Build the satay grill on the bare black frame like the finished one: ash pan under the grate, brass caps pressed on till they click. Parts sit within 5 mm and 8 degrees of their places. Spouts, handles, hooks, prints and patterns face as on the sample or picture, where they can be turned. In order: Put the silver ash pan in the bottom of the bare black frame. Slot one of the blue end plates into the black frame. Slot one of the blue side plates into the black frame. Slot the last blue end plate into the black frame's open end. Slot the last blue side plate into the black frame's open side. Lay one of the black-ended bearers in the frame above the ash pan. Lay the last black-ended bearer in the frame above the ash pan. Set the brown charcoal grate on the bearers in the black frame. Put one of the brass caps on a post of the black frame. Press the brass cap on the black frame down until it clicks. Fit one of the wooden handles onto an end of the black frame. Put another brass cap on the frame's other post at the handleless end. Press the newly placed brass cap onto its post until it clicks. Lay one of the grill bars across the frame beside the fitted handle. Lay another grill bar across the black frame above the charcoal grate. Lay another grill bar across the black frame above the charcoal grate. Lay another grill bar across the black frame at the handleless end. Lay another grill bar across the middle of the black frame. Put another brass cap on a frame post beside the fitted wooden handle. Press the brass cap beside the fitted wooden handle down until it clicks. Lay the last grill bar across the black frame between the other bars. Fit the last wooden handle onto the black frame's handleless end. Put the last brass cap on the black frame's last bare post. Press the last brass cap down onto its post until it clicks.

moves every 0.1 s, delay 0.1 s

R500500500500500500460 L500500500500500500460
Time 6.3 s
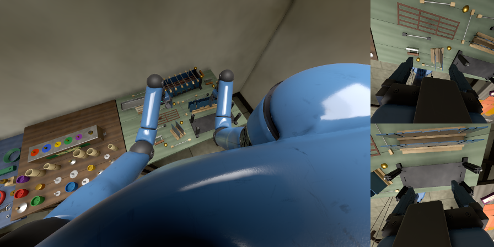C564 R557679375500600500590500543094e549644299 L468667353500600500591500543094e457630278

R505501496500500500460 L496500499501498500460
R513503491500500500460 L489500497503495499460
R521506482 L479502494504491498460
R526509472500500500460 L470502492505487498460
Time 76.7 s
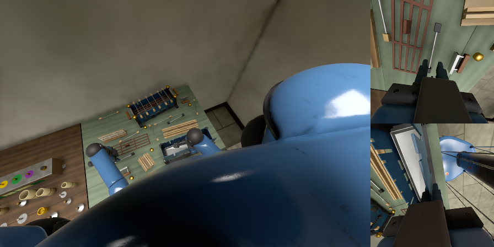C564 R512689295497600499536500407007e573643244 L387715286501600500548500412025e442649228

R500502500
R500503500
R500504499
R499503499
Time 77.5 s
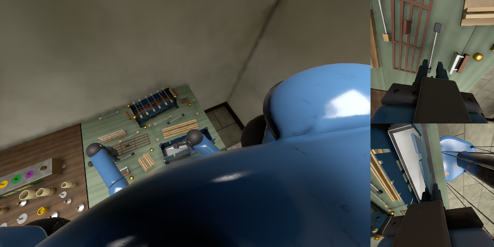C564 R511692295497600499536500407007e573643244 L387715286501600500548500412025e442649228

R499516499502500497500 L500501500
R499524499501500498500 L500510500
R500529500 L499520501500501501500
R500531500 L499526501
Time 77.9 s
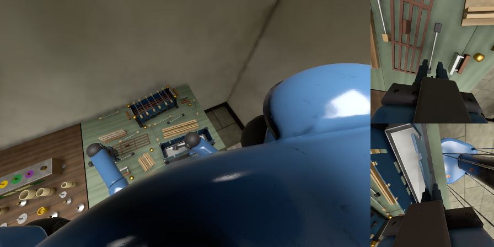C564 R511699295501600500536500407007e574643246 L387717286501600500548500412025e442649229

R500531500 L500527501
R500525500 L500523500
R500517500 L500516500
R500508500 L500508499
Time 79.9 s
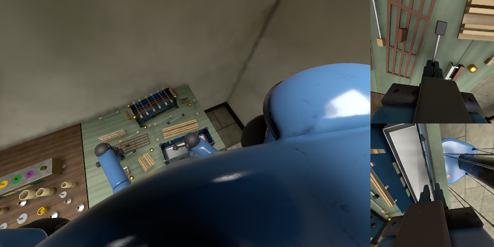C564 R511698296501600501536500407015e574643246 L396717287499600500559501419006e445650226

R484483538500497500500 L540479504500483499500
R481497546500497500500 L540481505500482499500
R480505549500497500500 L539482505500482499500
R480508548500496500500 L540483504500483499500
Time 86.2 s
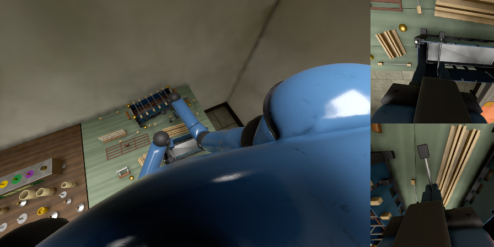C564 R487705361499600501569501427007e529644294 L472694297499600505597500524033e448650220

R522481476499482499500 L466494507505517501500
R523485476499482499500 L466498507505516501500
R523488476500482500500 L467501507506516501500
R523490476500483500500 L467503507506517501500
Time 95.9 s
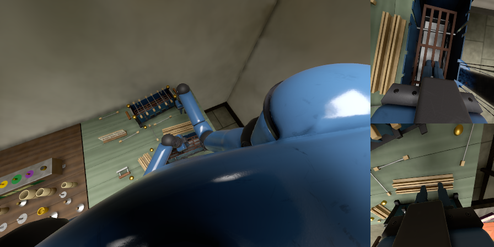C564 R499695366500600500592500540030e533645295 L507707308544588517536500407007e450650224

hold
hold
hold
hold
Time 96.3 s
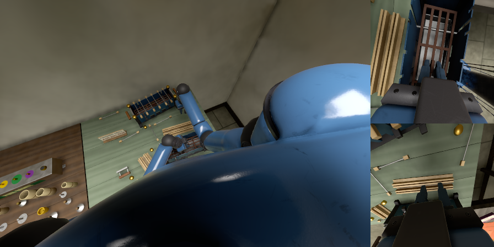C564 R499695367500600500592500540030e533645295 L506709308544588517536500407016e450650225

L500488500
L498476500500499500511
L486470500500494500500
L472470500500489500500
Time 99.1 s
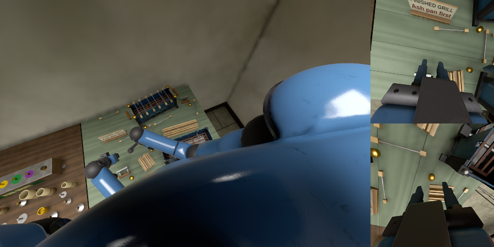C564 R441709305501600501584500446051e516644278 L390696284481590540589500545027e463648209

R499526499 L460503478499482500500
R500516500 L461503478499482500500
R500508500 L461503477500482500500
R500503500 L461503475500481500500
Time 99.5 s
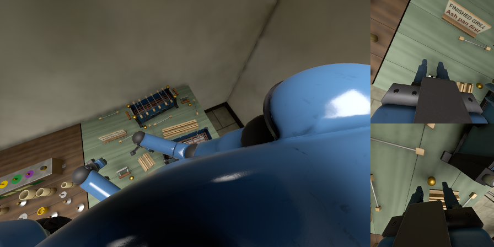C564 R440719304500600501583500445051e514644278 L373697274471590532573499568027e459649215

L461503475499481500500
L462504474499482500500
L463505473499482500500
L464505473499482500500
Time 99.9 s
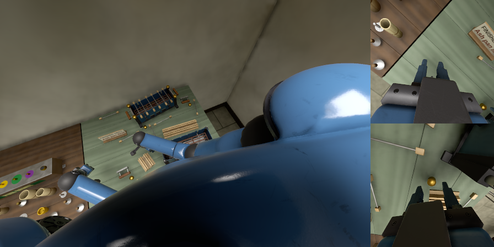C564 R440719304500600501583501445051e514643278 L355699263464590523551499586027e452650220

L467505474500483501500
L472505477500486501500
L480505483499490500500
L487504489499493500500
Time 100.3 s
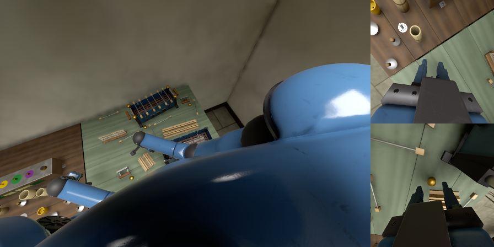C564 R440719304500600501583501445051e514643278 L342702252460590513530499595027e443650223

L494502495
L499500499500499500500
hold
hold
L500500500
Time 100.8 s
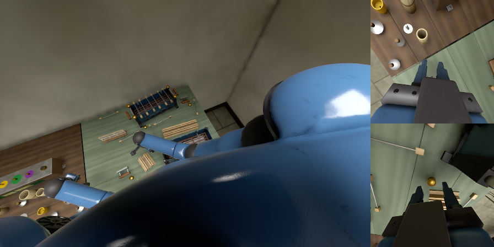C564 R440719304500600501583501445051e514643278 L339703250459591511525500597027e440650223

hold
R500504500
R499511500499500499500
R499517501
R499519501
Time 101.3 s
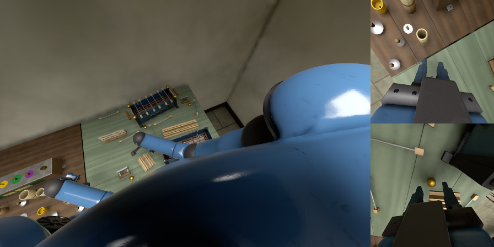C564 R440722304500600500584500445051e513643279 L339703250459591511526500597027e440650223

R500518500
R500514500
R500508500
hold
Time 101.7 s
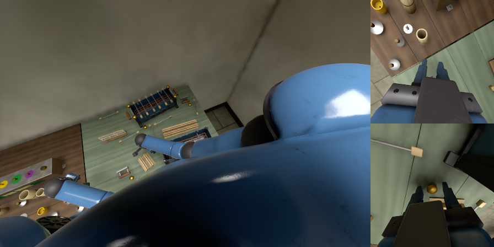C564 R440729304501600500584499445051e510641280 L339703250459591511526500597027e441650223

hold
R501500500500500500460
R501500500500500500460
R500500500500500500460
hold
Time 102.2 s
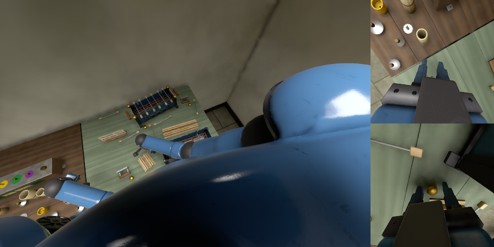C564 R440730304501600500584499445051e510641280 L339703250459591511526500597027e441650223

R500500500500500500461
hold
hold
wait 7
R500489500 L510501503500496499500
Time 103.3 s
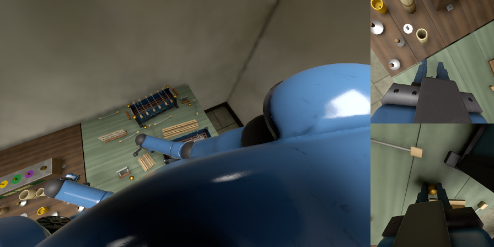C564 R440730304501600500584499445026e509641280 L339703250459591511526500597027e441650223

R501475500 L521503507500492498500
R502462501 L532504510499488497500
R504453502500499500500 L540505512499484495500
R507448503 L543506513500483495500
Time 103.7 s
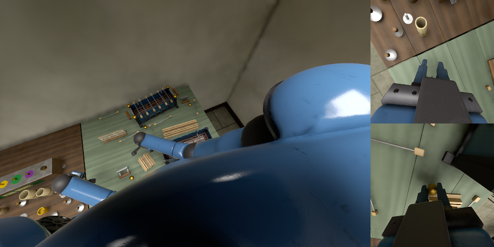C564 R441720304500600500584500445026e514643279 L348704253461592506514500599027e446650222

R512448504500499500500 L544507514500482495500
R520452506500497500500 L544507514500482494500
R528458509500496499500 L544507515501482494500
R538470512500495499500 L545508515502482494500
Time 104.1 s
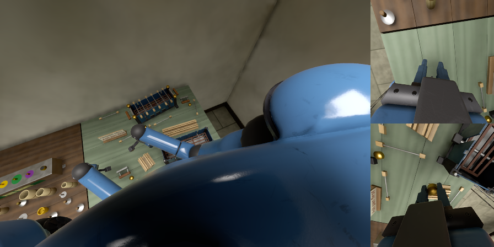C564 R446698306499600500585501447026e520646277 L367707259468595495487500599027e453650219

R545483515500495499500 L544509515502482495500
R550493516500494499500 L541511513502484495500
R552498517500494500500 L535513512502486495500
R551500517500494500500 L524514509502490497500
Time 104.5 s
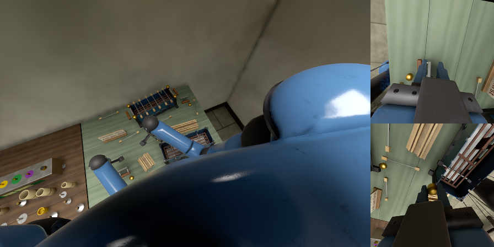C564 R465689312500600500589500454026e533649275 L386711265477597490462500592027e456649214

R551501517500493499500 L514512505501495498500
R551501517500493499500 L506508502
R551500517500494499500
R552500517501494499500
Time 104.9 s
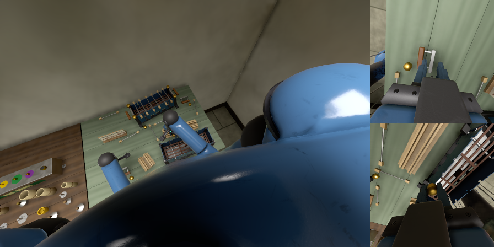C564 R487689320500600499593500463026e545650268 L393716268481598490453500588027e455649213

R552501517501494500500 L500499500500499500500
R552501517500494500500
R552502517500493499500
R552502517501493499500
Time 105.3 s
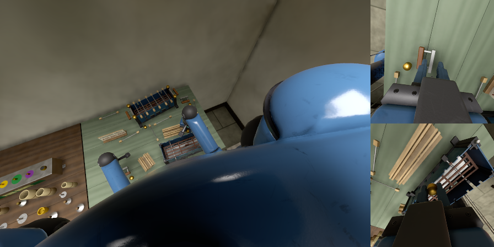C564 R510689327499600499596501472026e550650261 L393716268481598490452500588027e455649213

R551503517501494499500 L500500500
R547504516501495499500
R540505514500495499500
R529505510500496499500
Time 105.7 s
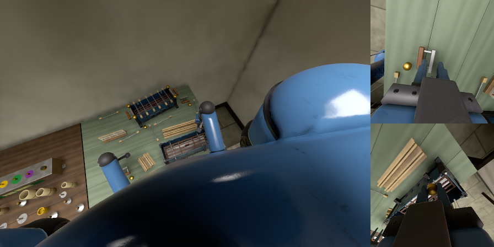C564 R532690334499600500598501481026e548650258 L393716268481598490452500588027e455649213

R518505507
R509504503
R503502501
hold
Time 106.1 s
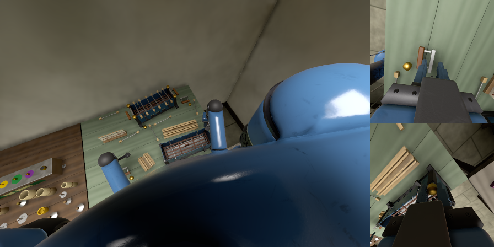C564 R541692337500600500599500484026e547650259 L393716268481598489452500588027e455649213

hold
hold
R500503500
R499506500
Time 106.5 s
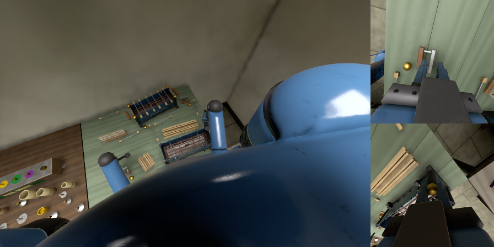C564 R541693337500600500599500484026e547650259 L393716268481598489452500588027e455649213

R499506500
R500505500
R500505500
R500505500
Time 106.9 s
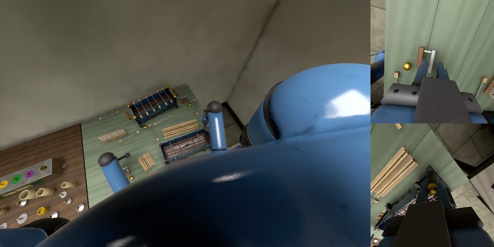C564 R541695337500600500599500484026e547650259 L393716268481598489452500588027e455649213

R500506500
R500507500500499500510
hold
hold
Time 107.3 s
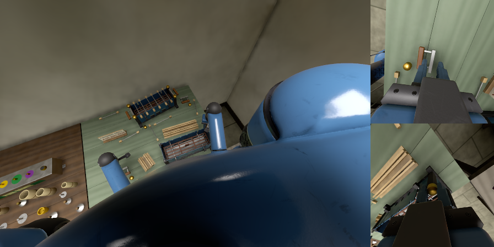C564 R541698337500600500599500485026e547650258 L393716268481598490452500588027e455649213

hold
hold
R500500500
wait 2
R500495500
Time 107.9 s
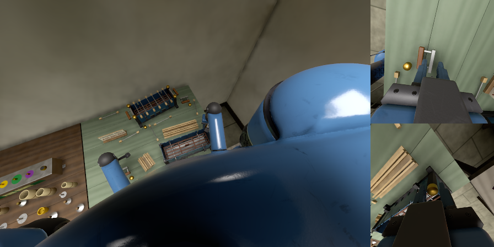C564 R541698337500600500599500485036e547650258 L393716268481598489452500588027e455649213

R500489500
R499487500
R497488500
R489493501
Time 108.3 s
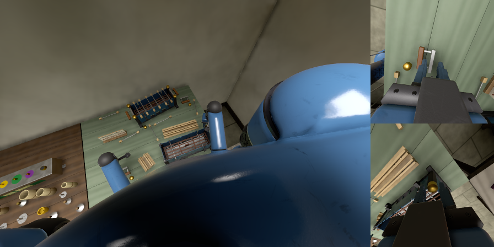C564 R540694337500600500599500485036e547650259 L393716268481598489452500588027e455649213

R482499502
R487503502
R496506501
R500508500
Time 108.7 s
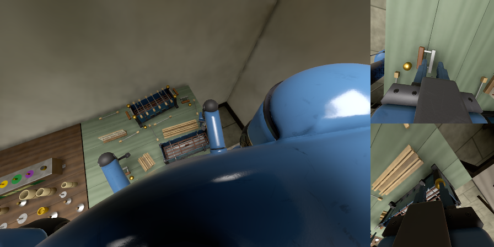C564 R535693338500600500599500485036e547650260 L393716268481598489452500588027e455649213

R501509500
R500513500
R500515500
R500515500
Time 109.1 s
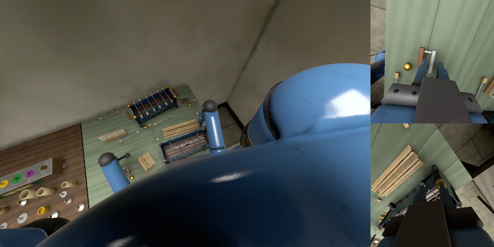C564 R535694339501600501599499485036e547650262 L394716269481598490452500588027e455649215

hold
hold
R500507500
R501499500
